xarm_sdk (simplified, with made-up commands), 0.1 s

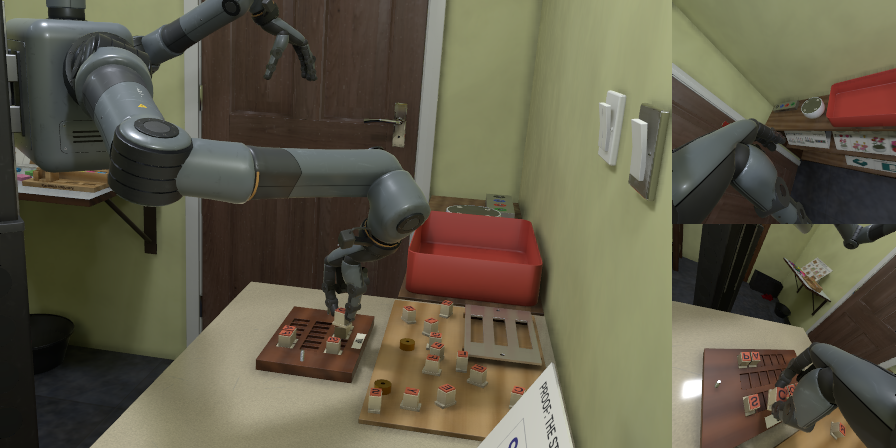R 350 -466 83, 0 -1 -100, 1 100 -1, 5, tips 16 31 123, 25 61 125, 6 44 63, -14 42 56. L 588 148 413, 0 0 -100, -100 0 0, 96, tips 17 13 122, 29 -106 123, 6 -107 125, -18 -107 121. Camera -250 -1318 506, 54 80 -26, 83 -55 5
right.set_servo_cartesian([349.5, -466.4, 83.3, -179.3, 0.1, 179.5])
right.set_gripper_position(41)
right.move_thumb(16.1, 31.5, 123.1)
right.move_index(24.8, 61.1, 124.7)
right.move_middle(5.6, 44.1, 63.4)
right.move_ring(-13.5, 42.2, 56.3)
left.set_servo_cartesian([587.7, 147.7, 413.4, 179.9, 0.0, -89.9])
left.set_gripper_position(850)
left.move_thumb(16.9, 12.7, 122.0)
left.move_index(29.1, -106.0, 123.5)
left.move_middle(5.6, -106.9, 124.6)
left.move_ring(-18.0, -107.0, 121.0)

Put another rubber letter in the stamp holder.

right.set_servo_cartesian([331.5, -414.7, 81.1, -179.3, 0.1, 195.0])
right.set_gripper_position(0)
right.move_thumb(20.0, 46.6, 118.3)
right.move_index(23.8, 46.3, 118.9)
right.move_middle(5.6, 44.1, 63.3)
right.move_ring(-13.4, 42.2, 56.2)
left.set_servo_cartesian([588.0, 147.8, 413.6, 179.9, 0.0, -90.0])
